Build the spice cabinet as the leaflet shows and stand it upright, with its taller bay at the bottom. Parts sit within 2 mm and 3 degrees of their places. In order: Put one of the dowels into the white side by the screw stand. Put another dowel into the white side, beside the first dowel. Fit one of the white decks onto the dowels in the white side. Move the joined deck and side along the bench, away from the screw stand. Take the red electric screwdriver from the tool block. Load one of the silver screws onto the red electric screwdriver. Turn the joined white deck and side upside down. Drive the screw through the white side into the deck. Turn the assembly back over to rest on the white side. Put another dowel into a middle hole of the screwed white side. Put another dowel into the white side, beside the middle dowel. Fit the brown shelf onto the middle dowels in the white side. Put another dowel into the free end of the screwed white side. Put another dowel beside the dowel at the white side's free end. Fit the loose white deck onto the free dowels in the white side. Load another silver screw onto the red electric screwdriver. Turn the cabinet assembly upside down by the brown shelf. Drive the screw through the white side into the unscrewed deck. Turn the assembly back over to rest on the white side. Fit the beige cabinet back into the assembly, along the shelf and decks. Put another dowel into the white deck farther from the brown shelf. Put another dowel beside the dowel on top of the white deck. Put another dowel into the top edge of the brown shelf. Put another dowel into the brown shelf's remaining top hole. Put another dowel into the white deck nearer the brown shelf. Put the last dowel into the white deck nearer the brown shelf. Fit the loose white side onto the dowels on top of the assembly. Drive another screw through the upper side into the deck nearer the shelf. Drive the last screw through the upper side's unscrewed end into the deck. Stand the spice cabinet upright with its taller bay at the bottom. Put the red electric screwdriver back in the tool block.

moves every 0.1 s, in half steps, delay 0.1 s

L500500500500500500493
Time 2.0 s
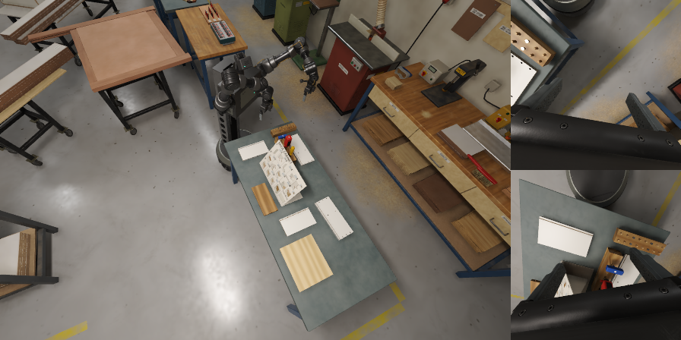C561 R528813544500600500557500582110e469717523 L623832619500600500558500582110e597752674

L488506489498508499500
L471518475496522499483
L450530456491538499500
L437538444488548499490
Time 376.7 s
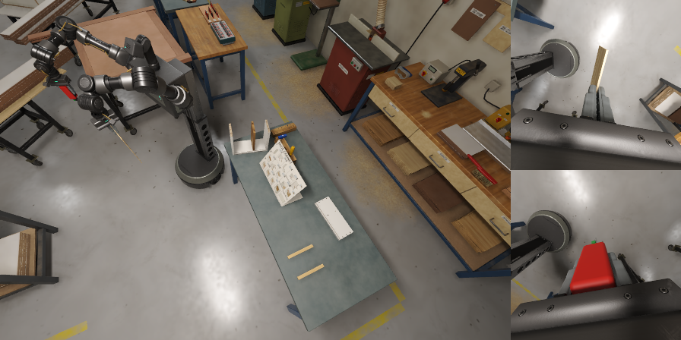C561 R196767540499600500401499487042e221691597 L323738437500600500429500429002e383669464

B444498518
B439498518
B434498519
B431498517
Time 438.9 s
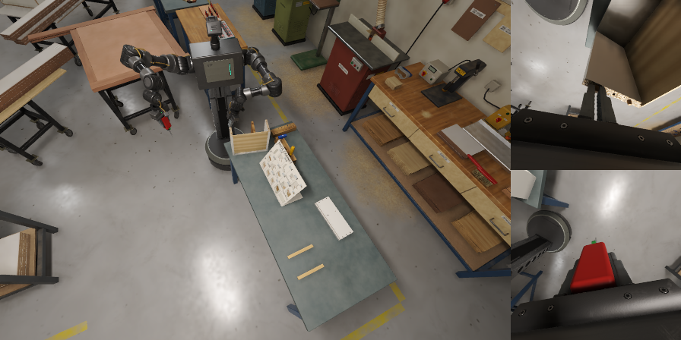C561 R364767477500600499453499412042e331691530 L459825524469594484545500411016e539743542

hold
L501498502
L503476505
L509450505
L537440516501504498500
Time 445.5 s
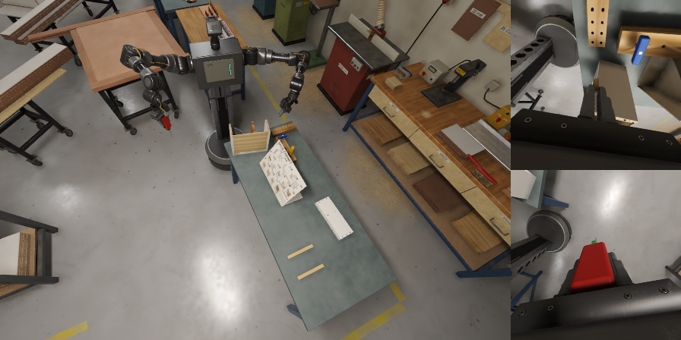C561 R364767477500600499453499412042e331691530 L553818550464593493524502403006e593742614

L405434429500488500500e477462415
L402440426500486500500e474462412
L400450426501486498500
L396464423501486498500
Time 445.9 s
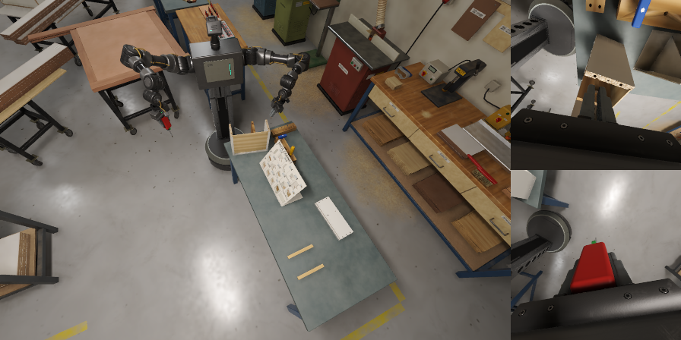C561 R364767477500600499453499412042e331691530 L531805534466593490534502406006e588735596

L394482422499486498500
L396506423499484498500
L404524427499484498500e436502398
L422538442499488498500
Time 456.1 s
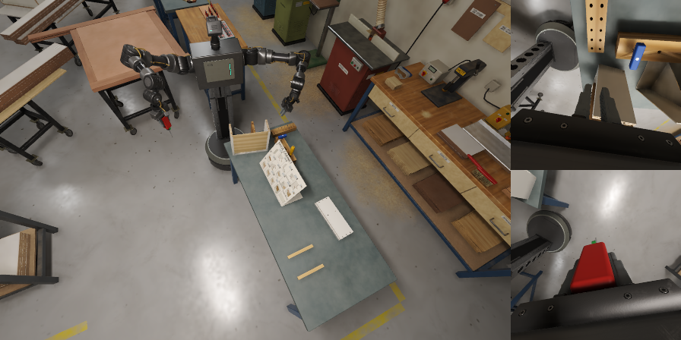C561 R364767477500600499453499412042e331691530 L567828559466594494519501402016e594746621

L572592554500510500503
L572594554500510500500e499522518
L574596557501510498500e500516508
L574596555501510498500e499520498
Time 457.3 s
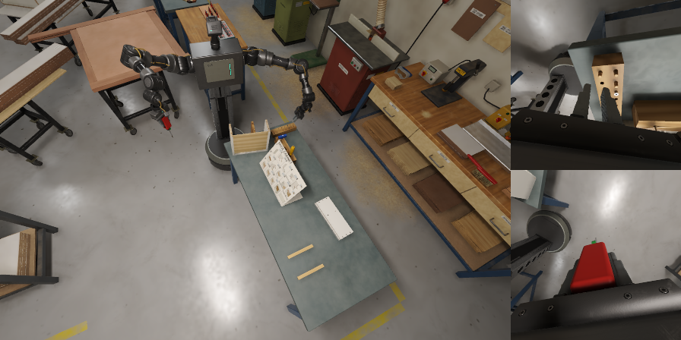C561 R364767477500600499453499412042e331691530 L598869582466594500504501400019e593760620

hold
hold
L501514498
L502528494
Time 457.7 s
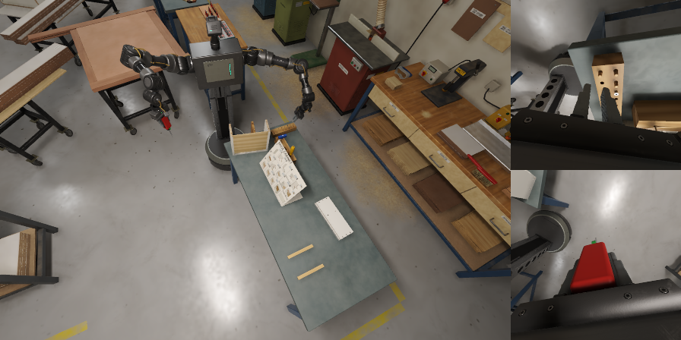C561 R364767477500600499453499412042e331691530 L597869582466594500504501400019e593760620

L502536494
L501532496
L501530498
R499498502 L499526502
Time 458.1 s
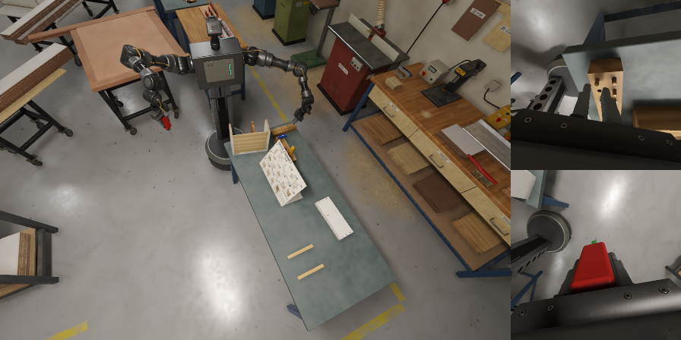C561 R364767477500600499453499412042e331691530 L598876581466594500504501400019e592764616

hold
L500506500
hold
L500500500500500500481
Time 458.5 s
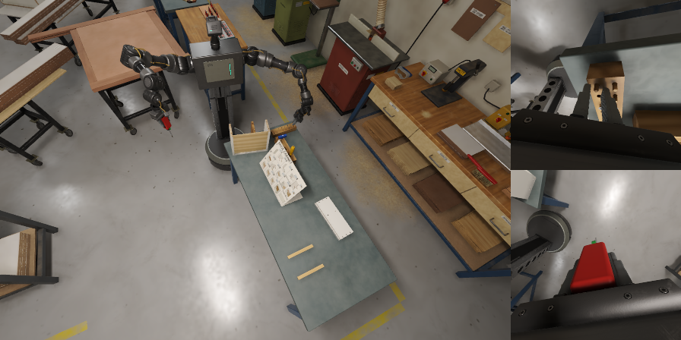C561 R364767477500600499453499412042e331691530 L597878581466594500504501400019e591766615

hold
hold
hold
hold
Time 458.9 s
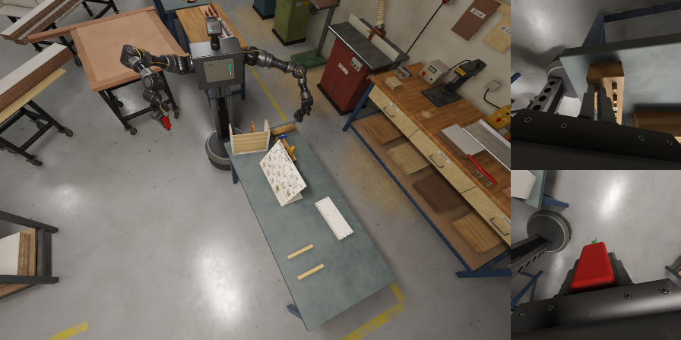C561 R364767477500600499453499412042e331691530 L598878581466594500504501400006e591766615

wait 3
L499474502
L498448499
L486430490
L470428480499500504500
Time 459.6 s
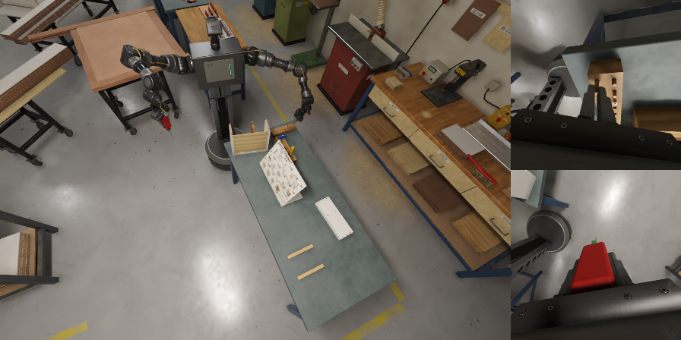C561 R364767477500600499453499412042e331691530 L597871581466594499504501400006e593760619

L450420464498500506500
L435412449498500508500
L426406443498500508500e505464505
L422406444500500508500e502462494
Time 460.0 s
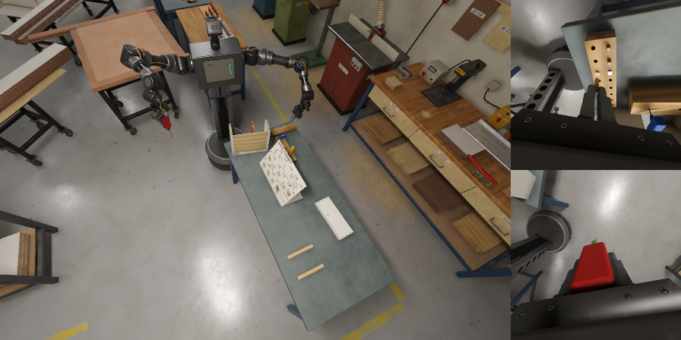C561 R364767477500600499453499412042e331691530 L587855573463593498504500400006e594754622

L419410445500500508500
L415414444500500508500
L412420443500502508500
L408422442500502506500
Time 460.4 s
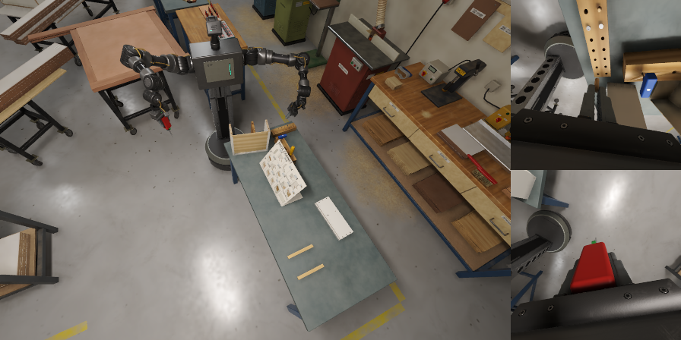C561 R364767477500600499453499412042e331691530 L571837562459591498505500400006e594748619

L405426444501502504500
L402428447501502504500
L400430448501504504500
L397432452501504502500e485466434
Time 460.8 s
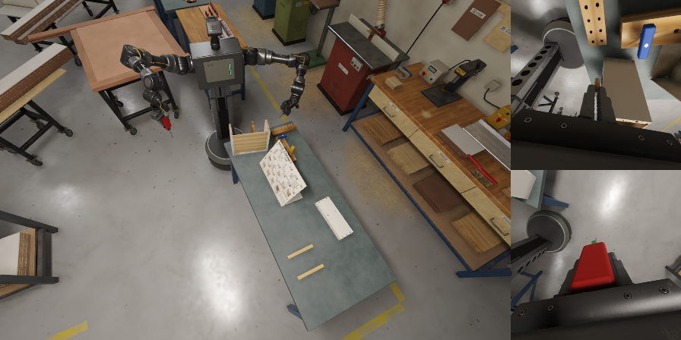C561 R364767477500600499453499412042e331691530 L552823551457590499503500400006e592744609

L394436453500506500500e476464425
L392440455501506498500
L387448457499506496500
L387458457500504494500
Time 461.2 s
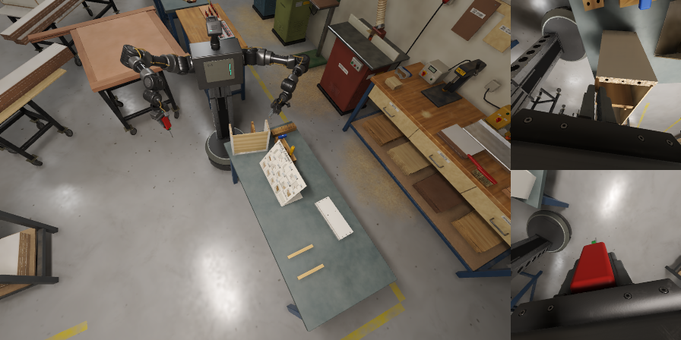C561 R364767477500600499453499412042e331691530 L531810542458591501499501400006e587737594

L384480461498504491500
L388502464499504489500
L407522475499504489500
L434534482498504493500e459504437
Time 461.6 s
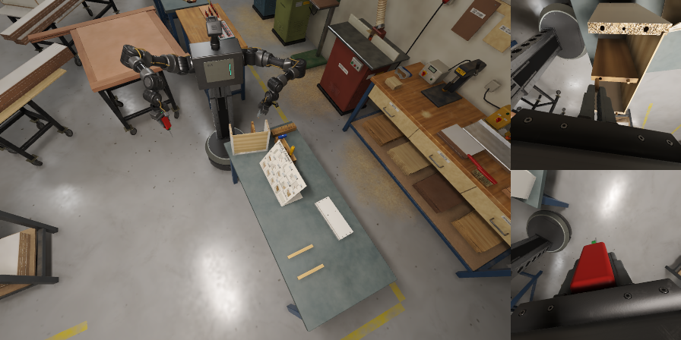C561 R364767477500600499453499412042e331691530 L509808534464593502496501400006e576735574

L469542492e476516467
L492542498
L503528503
hold
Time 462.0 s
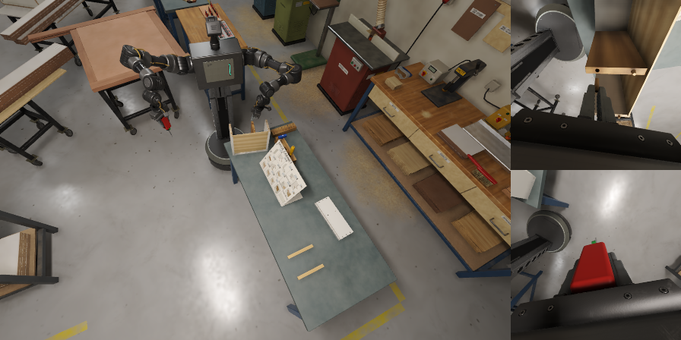C561 R364767477500600499453499412042e331691530 L502816532466594502495500400006e573739569

hold
hold
hold
hold
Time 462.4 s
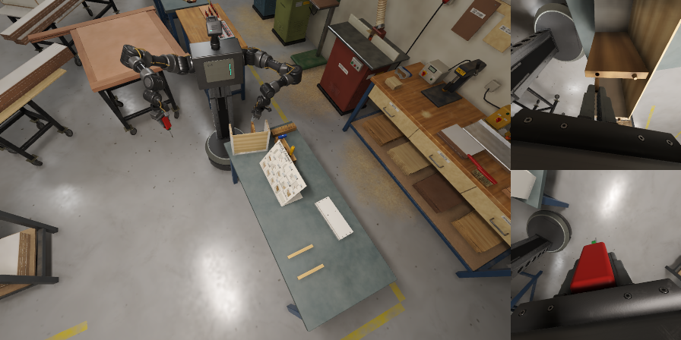C561 R364767477500600499453499412042e331691530 L502816532466594501495500400006e573739569

L501504502
L501508502
L501510502
L499510502
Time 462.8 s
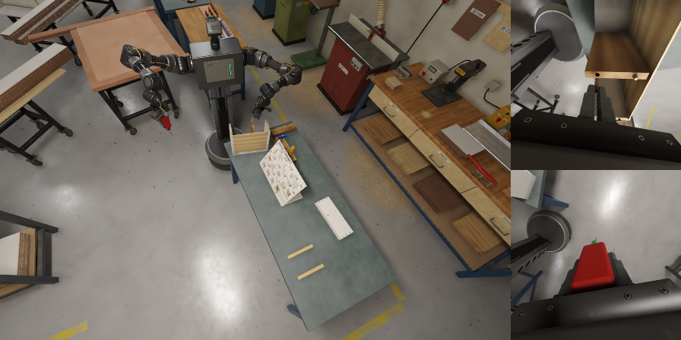C561 R364767477500600499453499412042e331691530 L503817533466594501495500400006e573740569

L499512502
L499512502
L500512500
L502512501
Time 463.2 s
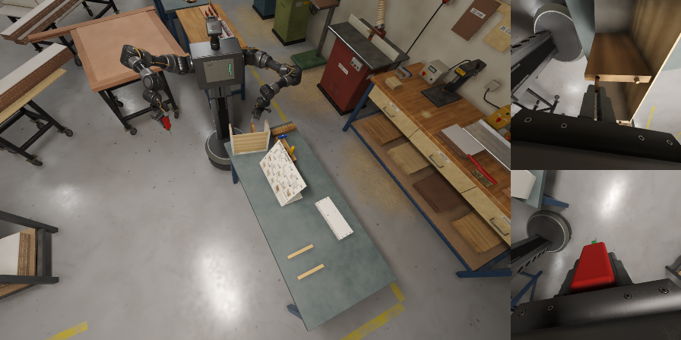C561 R364767477500600499453499412042e331691530 L503819533466594501495500400006e573741569

L502512501
L500510500
L500508500
L500500500
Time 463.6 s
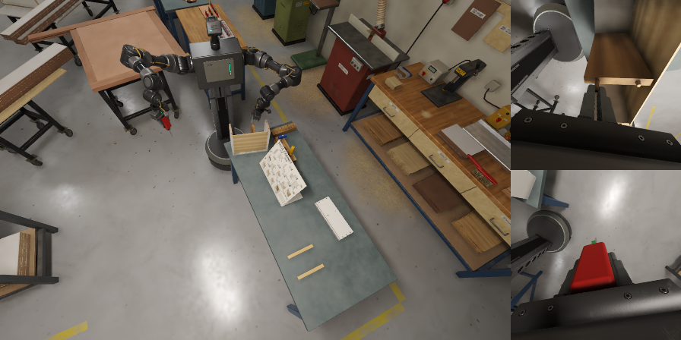C561 R364767477500600499453499412042e331691530 L502821533466594501495499400006e573742569

hold
hold
hold
hold
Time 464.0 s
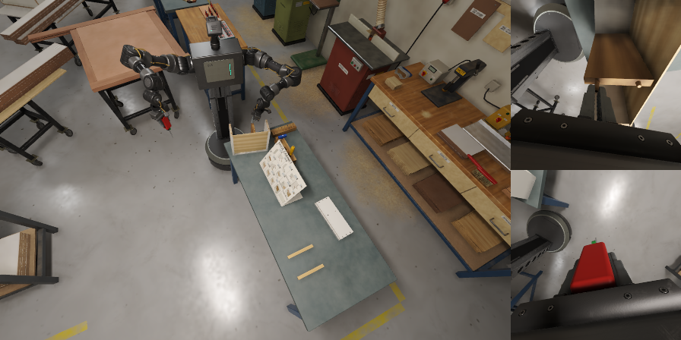C561 R364767477500600499453499412042e331691530 L502821533466594502495500400006e573742569

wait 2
L502502501
L502506501
L502512501
L500516500
